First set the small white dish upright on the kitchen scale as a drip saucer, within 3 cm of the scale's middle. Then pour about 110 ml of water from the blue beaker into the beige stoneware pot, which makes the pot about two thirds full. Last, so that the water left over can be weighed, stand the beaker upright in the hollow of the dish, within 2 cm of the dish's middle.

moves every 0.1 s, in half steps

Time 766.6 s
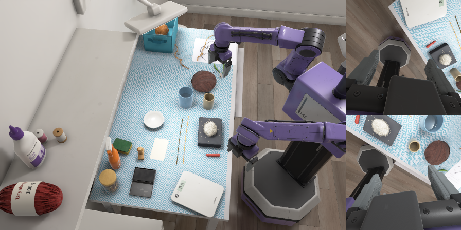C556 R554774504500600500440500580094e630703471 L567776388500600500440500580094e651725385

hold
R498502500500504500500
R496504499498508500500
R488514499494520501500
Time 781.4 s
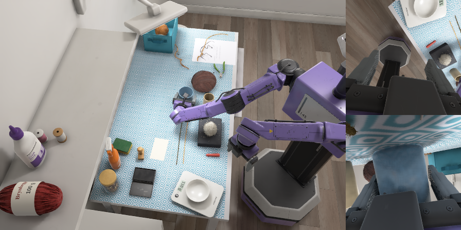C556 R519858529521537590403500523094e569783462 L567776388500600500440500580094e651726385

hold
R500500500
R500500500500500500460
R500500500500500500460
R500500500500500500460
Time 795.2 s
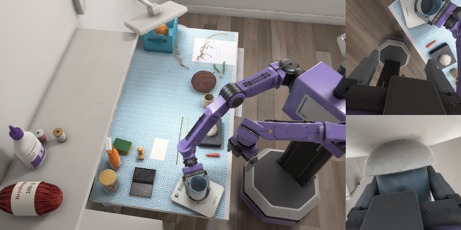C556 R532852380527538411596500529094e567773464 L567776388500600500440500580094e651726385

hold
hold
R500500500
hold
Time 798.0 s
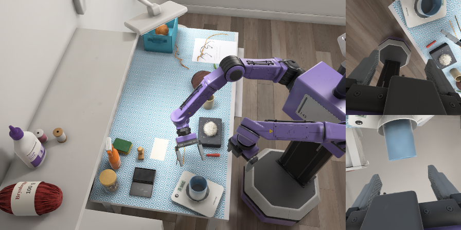C556 R524827407527539412596500529094e565748481 L567776388500600500440500580094e651725385

hold
hold
hold
hold
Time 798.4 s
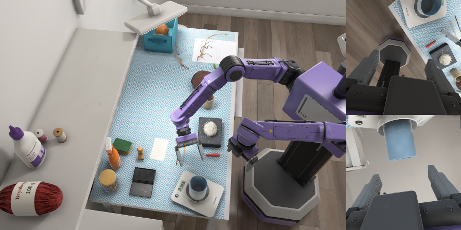C556 R524827407527539412596500529094e565748481 L567776388500600500440500580094e651725385

done
